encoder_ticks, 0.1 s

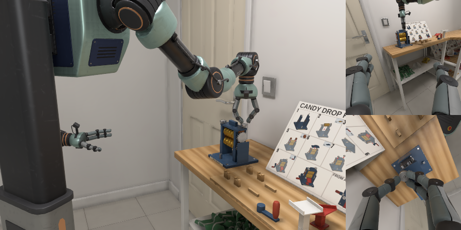R joints 42 11 63 8 -105 -117, 618 -332 1040, 0 -1 -100, -38 93 -1, 11, tips 0 -15 145, 12 14 146, -12 13 147. L joints -12 24 64 -54 79 132, 373 226 931, 44 -90 -2, -88 -43 -19, 126, tips 0 75 145, 12 -74 147, -12 -74 147. Torso joints 886. Base. Camera -523 -693 1339, 83 51 -23, 52 -85 -2
2528,2173,2761,2141,855,713,11,0,-15,145,12,14,146,-12,13,147,1910,2321,2771,1438,2945,3552,126,0,75,145,12,-74,147,-12,-74,147,886,0,0,2048

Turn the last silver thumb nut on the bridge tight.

2530,2172,2759,2141,855,425,11,0,-14,145,12,14,147,-12,13,147,1910,2321,2771,1438,2945,3552,126,0,75,145,12,-74,147,-12,-74,147,886,0,0,2048
